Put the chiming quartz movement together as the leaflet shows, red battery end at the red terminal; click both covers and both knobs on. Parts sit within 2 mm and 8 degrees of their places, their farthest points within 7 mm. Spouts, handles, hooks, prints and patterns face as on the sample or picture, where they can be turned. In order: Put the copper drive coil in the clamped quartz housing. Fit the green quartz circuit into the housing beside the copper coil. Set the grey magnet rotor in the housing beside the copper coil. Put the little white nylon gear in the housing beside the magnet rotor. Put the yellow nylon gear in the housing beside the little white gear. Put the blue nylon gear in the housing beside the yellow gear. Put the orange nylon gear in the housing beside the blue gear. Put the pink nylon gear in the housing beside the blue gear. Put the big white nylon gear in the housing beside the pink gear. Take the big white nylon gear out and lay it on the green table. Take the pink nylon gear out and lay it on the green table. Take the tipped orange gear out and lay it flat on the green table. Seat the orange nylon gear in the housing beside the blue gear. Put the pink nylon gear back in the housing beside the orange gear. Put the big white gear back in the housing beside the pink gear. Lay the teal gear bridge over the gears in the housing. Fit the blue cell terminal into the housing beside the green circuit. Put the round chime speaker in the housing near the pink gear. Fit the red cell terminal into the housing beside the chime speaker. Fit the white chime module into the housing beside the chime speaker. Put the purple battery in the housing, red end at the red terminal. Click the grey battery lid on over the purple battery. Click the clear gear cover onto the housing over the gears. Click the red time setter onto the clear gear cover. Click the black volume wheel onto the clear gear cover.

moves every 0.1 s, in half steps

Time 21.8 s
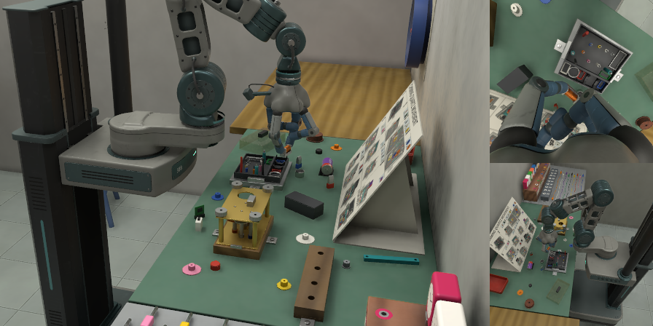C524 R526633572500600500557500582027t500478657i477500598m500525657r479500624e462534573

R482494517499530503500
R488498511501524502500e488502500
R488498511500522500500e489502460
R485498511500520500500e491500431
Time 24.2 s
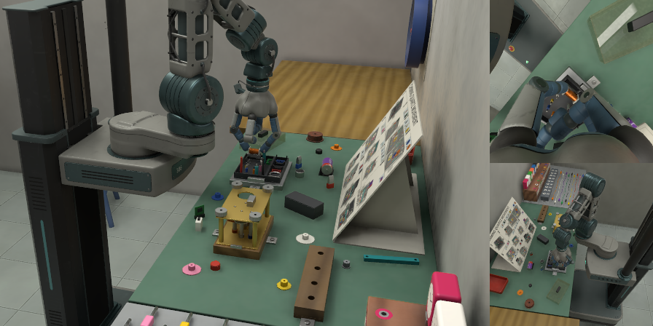C524 R508646596498600501597502476027t500478657i477500598m500525657r479500624e471533557

R497510506
R499504503
hold
hold
R500500500
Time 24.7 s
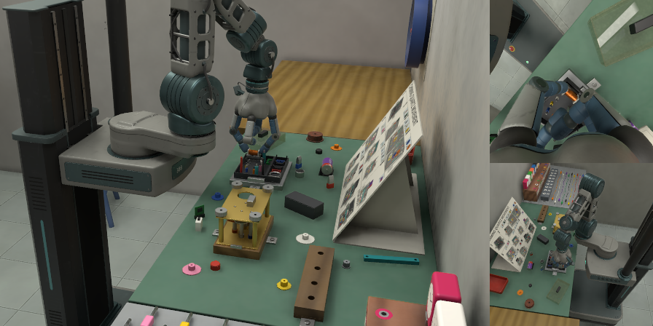C524 R508647597497600500597503476027t500478657i477500598m500525657r479500624e473533558

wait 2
R500502500
R500504500501498497500e502502492
R500504500
R497504499
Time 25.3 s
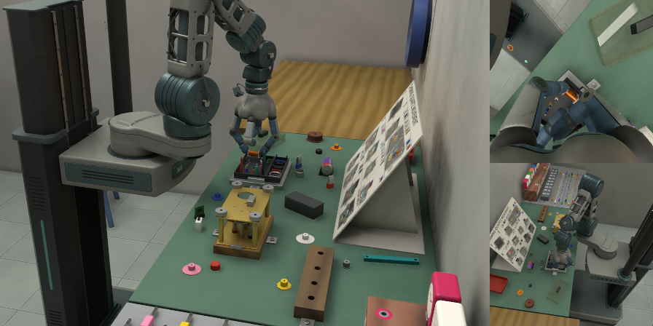C524 R508647596499600501597501477027t500478657i477500598m500525657r479500624e473533557

R501504502
hold
R499500498
hold
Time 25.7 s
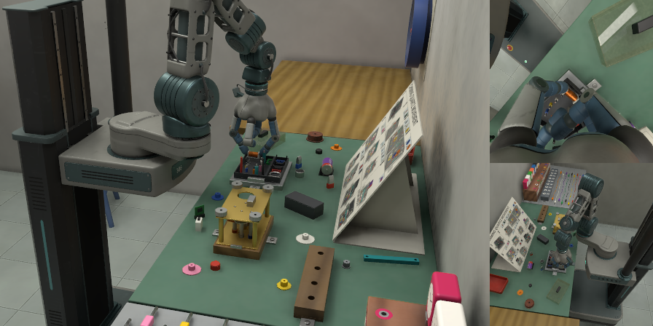C524 R508648596499600501597501477027t500478657i477500598m500525657r479500624e473533558

hold
Rt500492500m500504500
Rt500489499m500506500
Rt500487499m500507500
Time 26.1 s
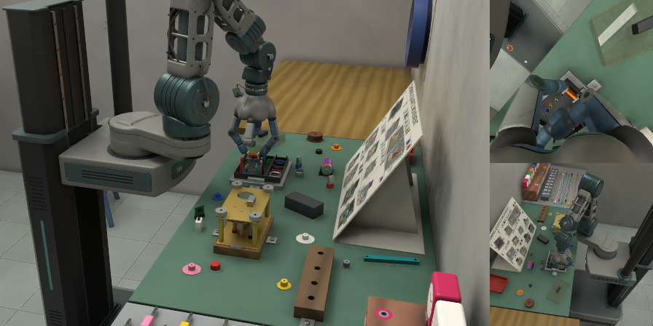C524 R508648597499600501597502477036t500472657i477500598m500527657r479500624e473533558

Rt500498500m500502500
Rt500505501m500499500
Rt500507501
hold
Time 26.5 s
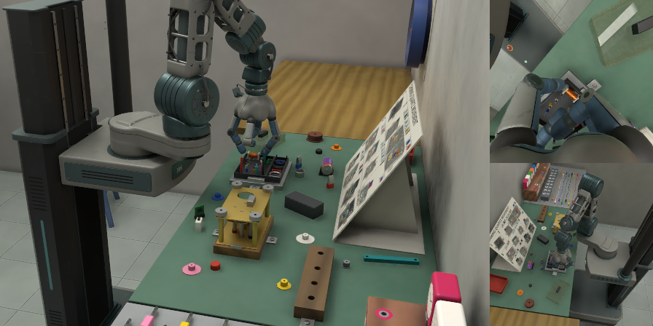C524 R508648597499600501597502477038t500472657i477500598m500529657r479500624e473533558

hold
hold
R500484500500498500500
R499468498500496500500
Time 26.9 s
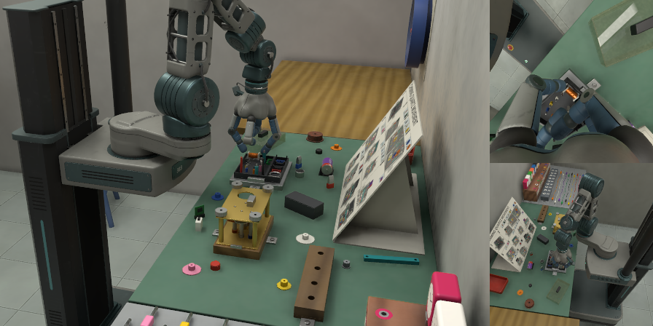C524 R508646597499600501598501478036t500473657i477500598m500529657r479500624e473533557

R492460486500492500500
R483460470498488501500
R470462446498482501500
R460464424498476501500e428500426
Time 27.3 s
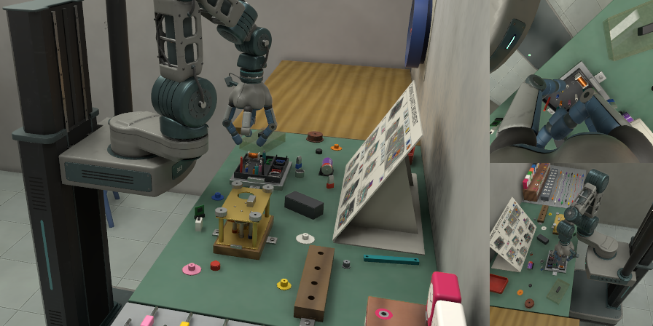C524 R504638589499600500599501488036t500473657i477500598m500529657r479500624e464533547

R452472407497470499500
R452478403496466500500e410498445
R457490403496464500500e409496464
R456500394496462500500e403496479
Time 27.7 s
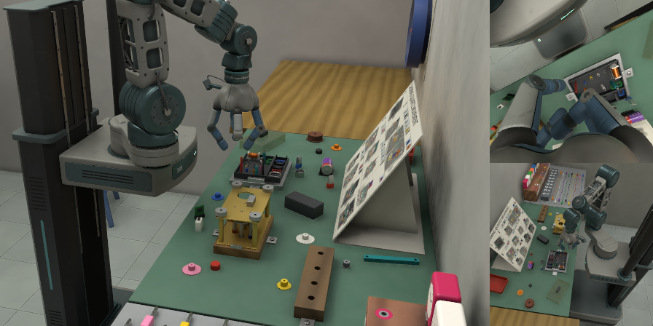C524 R494634568500600498599501513036t500473657i477500598m500529657r479500624e446533535

R458510393497462499500e411500488
R468520399496464500500e427500500
R466524400495464498500e436500509
R462524400496464497500e442498515
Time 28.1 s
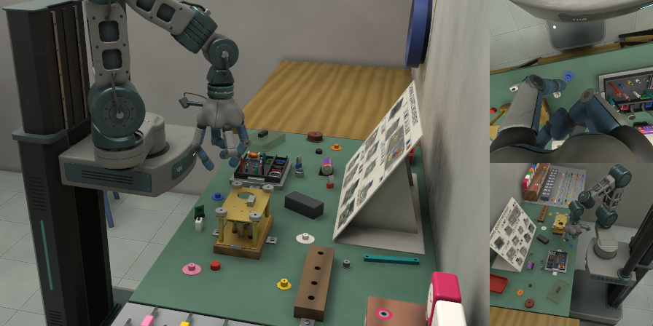C524 R487638547501600496593500538036t500473657i477500598m500529657r479500624e430533534

R462524400496466497500e451498519
R461526403497470499500e462500522
R463524413497476499500e476502518
R469522428497482499500e486504515
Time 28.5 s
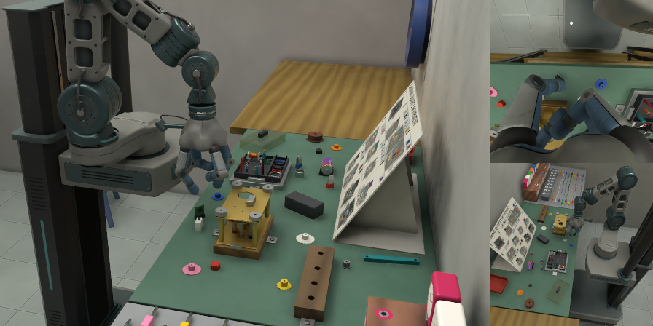C524 R479643528503600495583500555036t500473657i477500598m500529657r479500624e422533538

R480518449497488499500e496504509
R486516467497492499500
R495510482
hold
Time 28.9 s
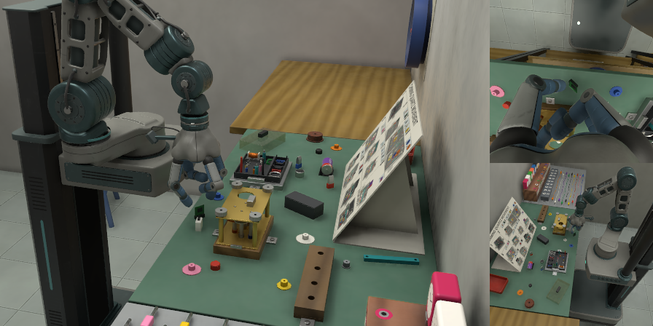C524 R477646522504600495580500560036t500473657i477500598m500529657r479500624e422534539

hold
R501500502
hold
hold
R501510502
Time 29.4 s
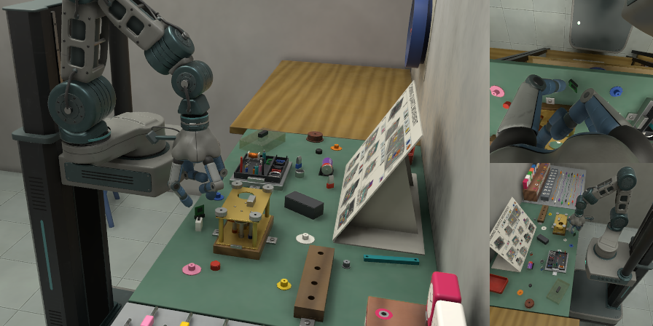C524 R477646522504600494580500559036t500473657i477500598m500529657r479500624e422534539

R500520504
R500526504
R501524502e515506503
R500516500
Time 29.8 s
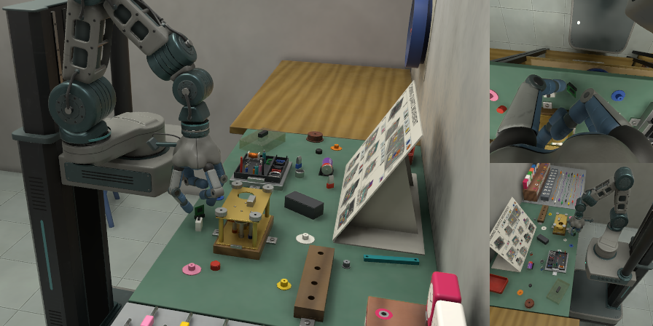C524 R477651522504600494580500559036t500473657i477500598m500529657r479500624e425534538

hold
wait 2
R500500500
hold
hold
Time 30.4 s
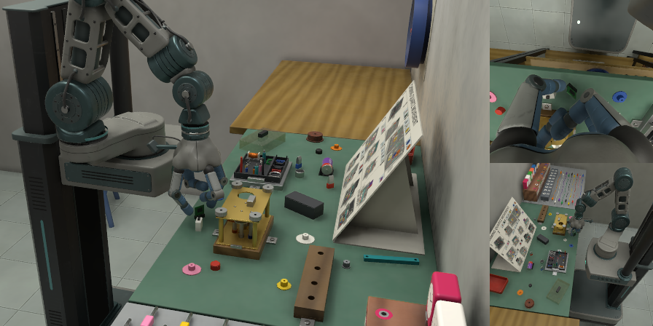C524 R477652522504600494580500559036t500473657i477500598m500529657r479500624e426535539

Rt500509500m500492500
hold
Rm500493500
hold
Rm500496500
Rt500502499m500495499
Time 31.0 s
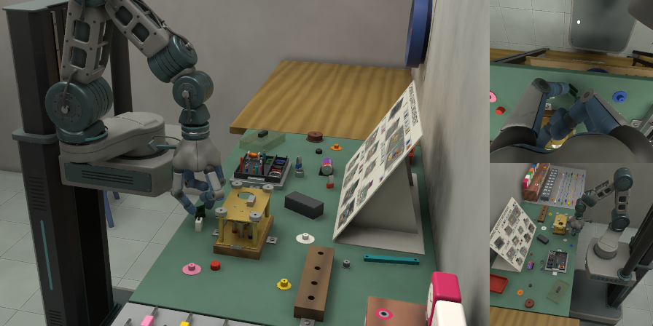C524 R477652522504600494580500559021t500481658i477500598m500521658r479500624e426535539

Rt500503499m500493498
Rt500504499m500493498
Rt500504498m500492497
Rt500505498m500492496
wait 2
R499488503500498500500
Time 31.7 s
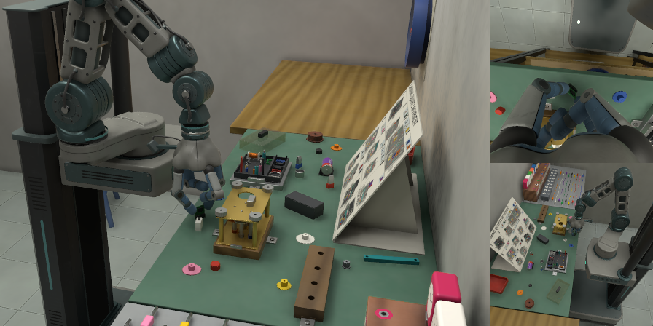C524 R477652522504600494580500559019t500481658i477500598m500520658r479500624e426535539

R502476508500496500500
R509466527500492500500
R518462547500488500500
R527458565500484500500
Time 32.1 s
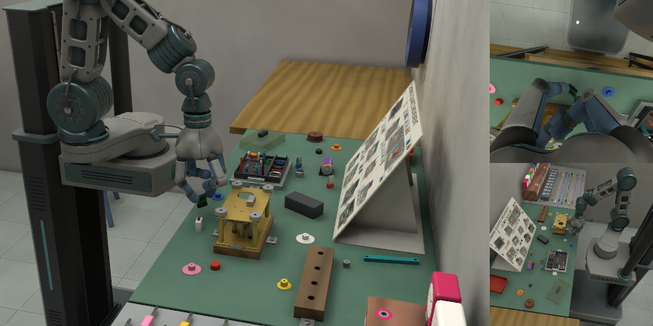C524 R479645528505600494577500564019t500481658i477500598m500520658r479500624e421534540

R535456574500480500500
R544462578501478502500
R550470577503476501500
R556478574503474501500e552498487
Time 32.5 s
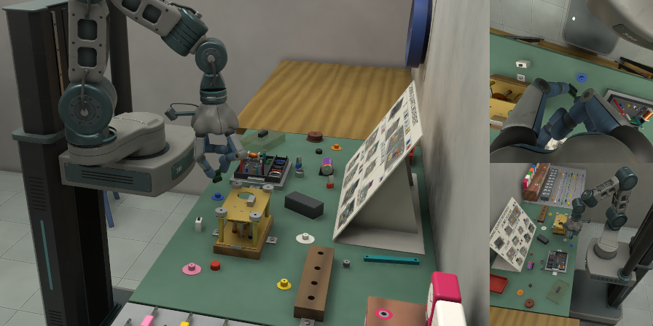C524 R487637543505600495566500575019t500481658i477500598m500520658r479500624e424533539

R559482572500472500500e563498485
R563484570500472500500e570500493
R561484571500474500500
R559486572500474500500
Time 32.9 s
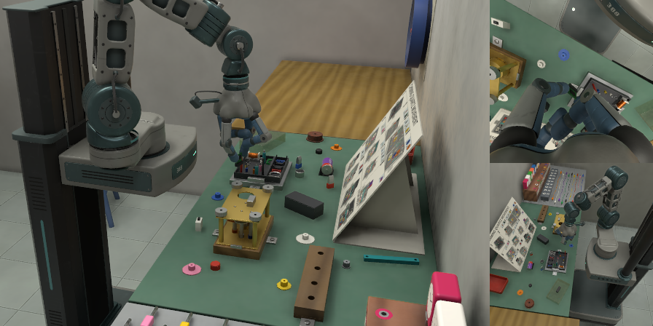C524 R500634559506600496550501586019t500481658i477500598m500520658r479500624e438533538

R558492575500474500500
R556502579502474499500
R551512579502476499500
R543526581500480500500
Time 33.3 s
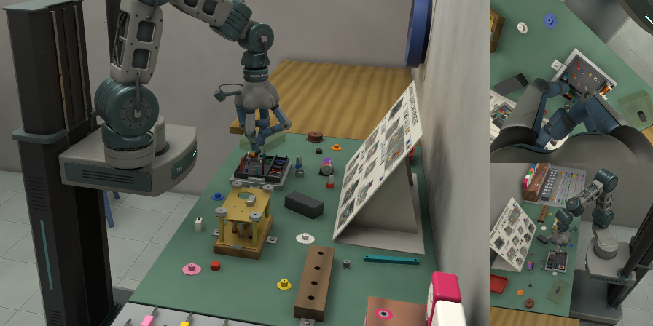C524 R511634575506600497534501594019t500481658i477500598m500520658r479500624e453535544

R537534578500482500500
R529538568502486499500
R521534554502492499500
R512530534502496499500
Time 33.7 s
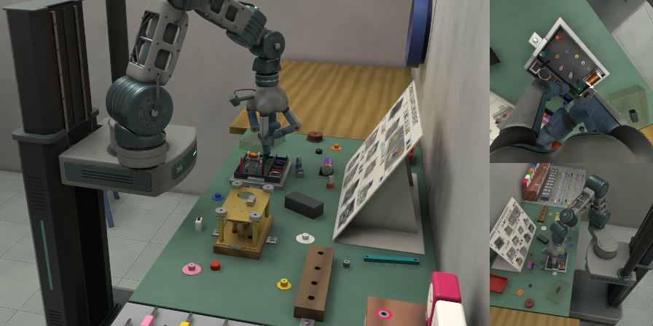C524 R518641589506600498524501597019t500481658i477500598m500520658r479500624e466538553

R506526519
R501516506
R500506500
hold
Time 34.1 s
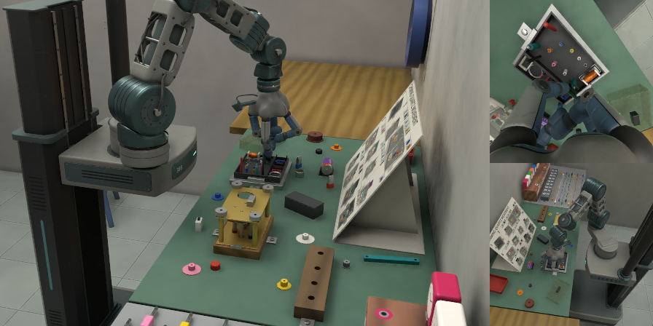C524 R519645592506600498523500597019t500481658i477500598m500520658r479500624e468540555

R500500500
hold
R500500500
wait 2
R501502502498500501500e498508505
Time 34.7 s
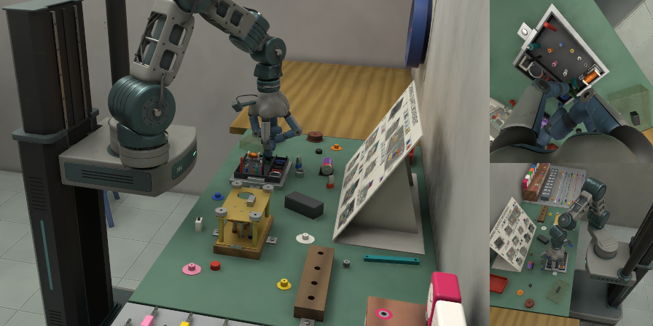C524 R519645592506600498523500597019t500481658i477500598m500520658r479500624e468540555

R501506502497500502500
R501508502
R500508500
R500506500
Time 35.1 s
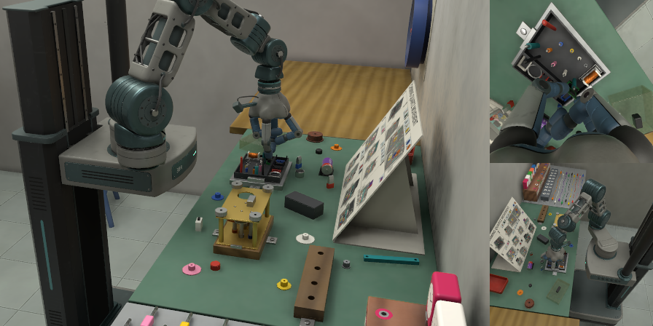C524 R519646592505600497523502597019t500481658i477500598m500520658r479500624e469541557

R500504500
R500506500
R500506500
R500506500
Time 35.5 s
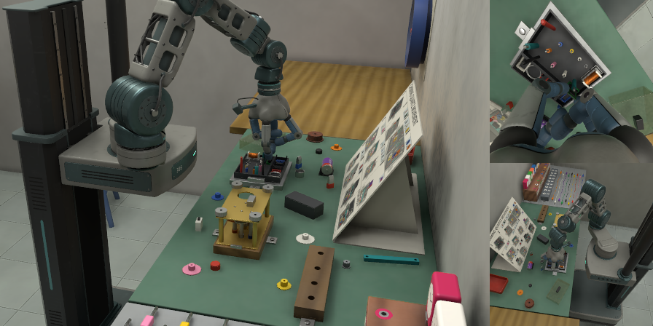C524 R519647592505600497523502597019t500481658i477500598m500520657r479500624e469541557

hold
hold
hold
Rt500492500m500508500
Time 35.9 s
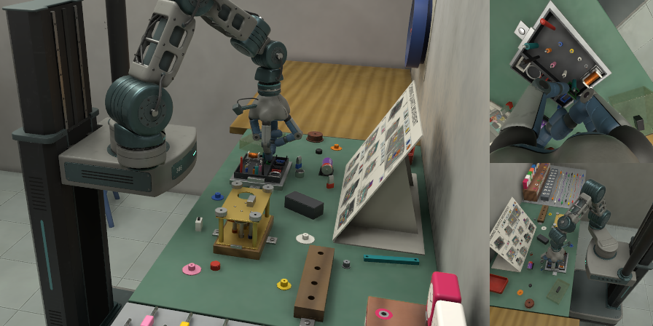C524 R519647592505600497523502597020t500481658i477500598m500520657r479500624e469541557

Rt500489499m500507499
Rt500487499m500507499
Rt500498500m500503500
Rt500505500m500499501
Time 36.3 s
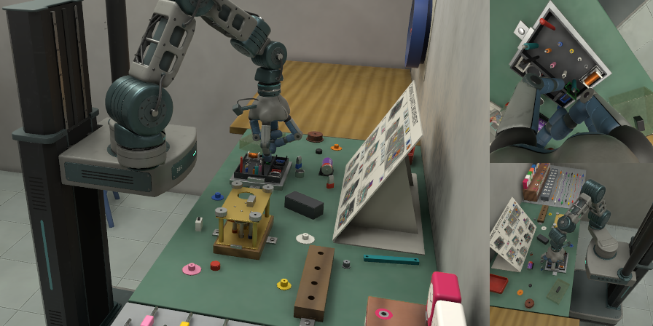C524 R519648592505600497523502597037t500471657i477500598m500527657r479500624e469542557

Rt500508500
Rt500505500
hold
Rm500499500
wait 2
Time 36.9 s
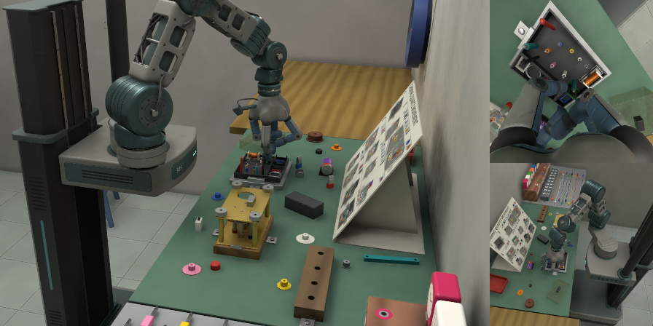C524 R519648592505600497523502597028t500477657i477500598m500524658r479500624e469542557

R500492500
R500482500
R501476502
R501476506
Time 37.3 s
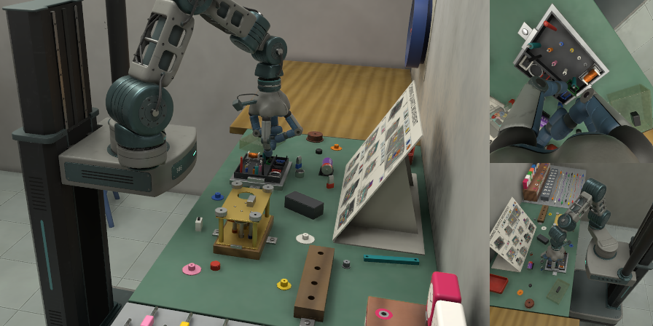C524 R519644592505600497523502597028t500477657i477500598m500524657r479500624e468541556

R503482514
R505488520
R504496523
R504502523
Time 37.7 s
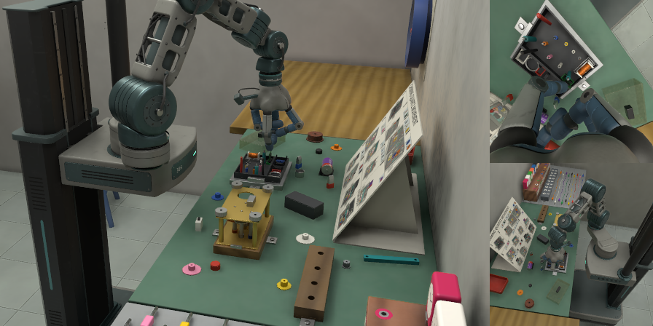C524 R520642596505600497523502597028t500477657i477500598m500524657r479500624e469541557

R503506514
R501508506
R501508502
R501508502
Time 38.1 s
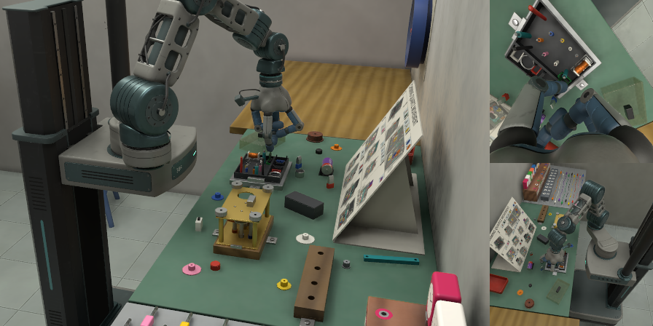C524 R520644598505600497523502597028t500477657i477500598m500524657r479500624e471541559

R500508500
R500508500
Rt500500501
hold
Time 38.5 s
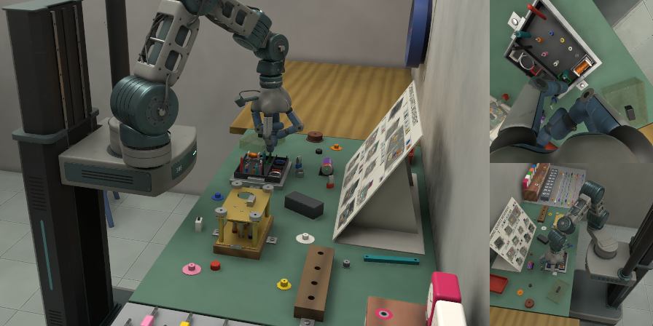C524 R520644598505600496524502597027t500478657i477500598m500524657r479500624e471541559

hold
R498492501t500499502
R498480497
R503472477t500499500
R509474456500502500500t500500499
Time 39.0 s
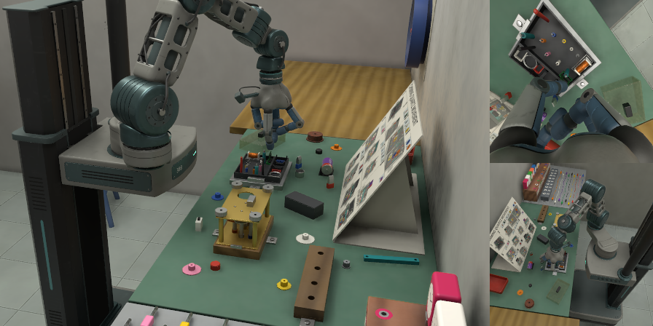C524 R520641596505600497523502597028t500477659i477500598m500524657r479500624e469540557

R518480430
R523486411501502502500
R525488398501502502500
R526492396501504502500t500500499
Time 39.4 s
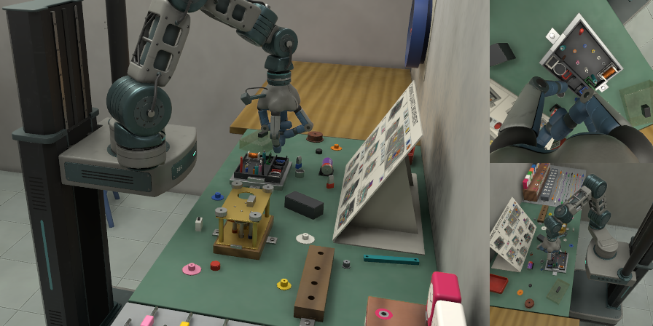C524 R525637579504600497525502597028t500477658i477500598m500524657r479500624e466538549

R528492395501504502500
R528492395501504502500
R528492395501504502500
R526492396e501510469
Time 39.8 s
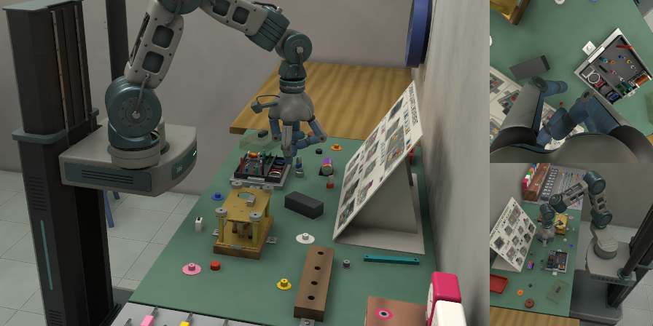C524 R530636557503600499527501596028t500478657i477500598m500524657r479500624e466538542

R525494394501504502500
R521498394
R521504394501504502500
R518510393
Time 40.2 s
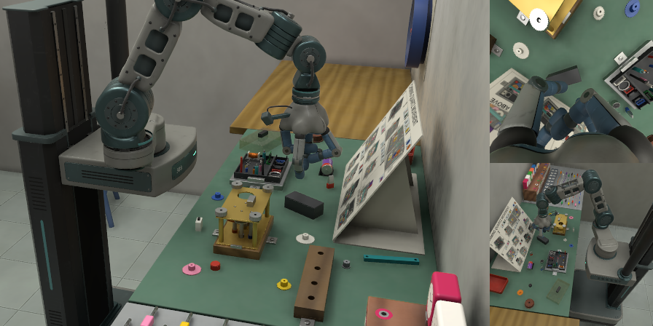C524 R535635535501600500529500596028t500478657i477500598m500524657r479500624e468541535

R513514392498504501500
R511516393498504501500
R513518396500504500500
R517520396500502500500e526532456
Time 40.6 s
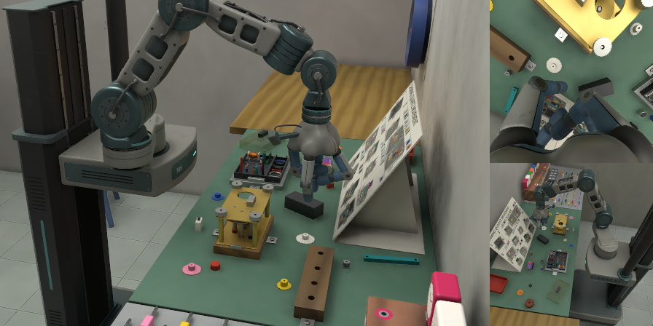C524 R538638512500600500532500595028t500478657i477500598m500524657r479500624e473544527

R523524398
R531526400
R542530407
R548532413
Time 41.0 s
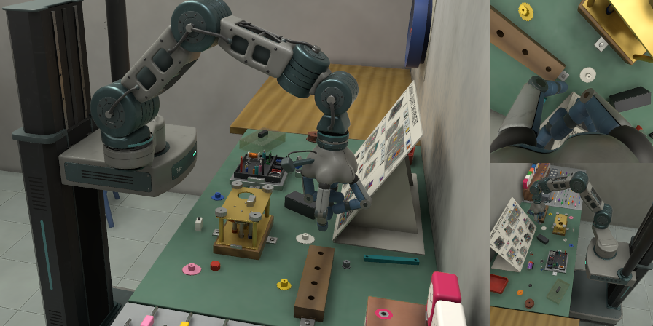C524 R544644491500600501532500595028t500478657i477500598m500524657r479500624e482553517

R545530424
R539526439
R529520458
R519518476
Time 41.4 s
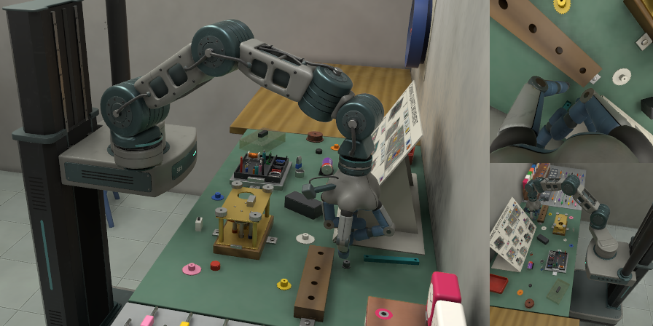C524 R552649478500600501532500595028t500478657i477500598m500524657r479500624e491562510

R509510488
hold
R500500500
hold
